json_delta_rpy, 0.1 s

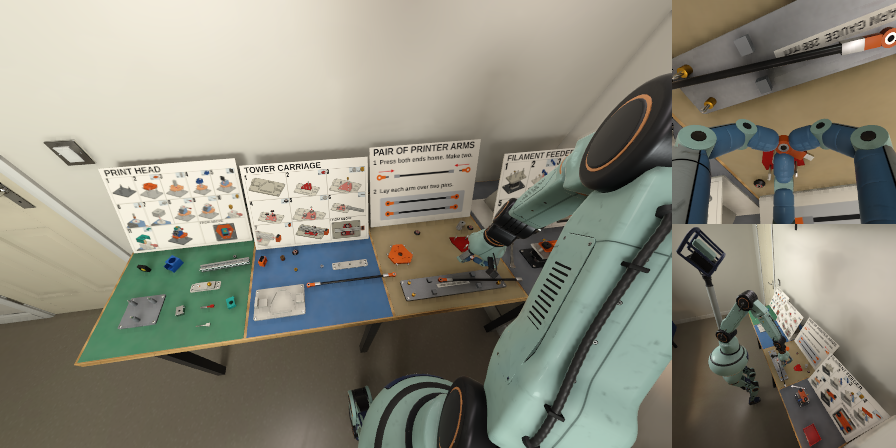R 369 -291 62, 16 -11 -98, 77 64 6, 11, tips 0 -14 132, 12 7 132, -12 7 133. Base. Head -8 50. Camera 46 200 696, 64 -9 -77, -14 -99 0

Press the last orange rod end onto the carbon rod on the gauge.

{"arm": {"position": {"x": -9.5, "y": -24.4, "z": 0.1}, "rotation": {"roll": -2.3, "pitch": 0.4, "yaw": 4.7}, "grip": 0.00}}
